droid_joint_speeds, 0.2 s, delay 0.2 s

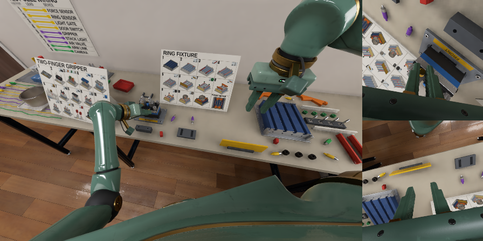R joints 109 74 -81 137 -117 128 -135, 307 -293 295, 0 0 -100, 43 90 0, 31. L joints 27 -9 -3 95 61 -101 30, 552 45 97, 42 -62 -66, 34 78 -52, 12. Torso joints 374. Base. Camera 126 -19 553, 59 -15 -80, -25 -97 0

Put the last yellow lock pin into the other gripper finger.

[0.00, 0.01, 0.00, 0.01, 0.00, 0.00, 0.00, 0.72, 0.05, -0.01, -0.01, -0.07, -0.03, 0.03, -0.01, 1.00, 0.000, 0.000, 0.000, 0.00]
